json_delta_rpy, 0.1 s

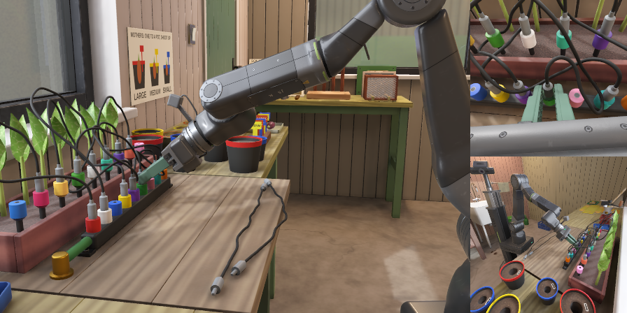R 683 -204 67, 80 -6 -59, -7 -100 1, 16. Base. Camera 522 716 314, -2 -98 -22, -100 2 0

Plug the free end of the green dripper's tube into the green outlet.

{"arm": {"position": {"x": 0.3, "y": -0.3, "z": -1.2}, "grip": 0.22}}
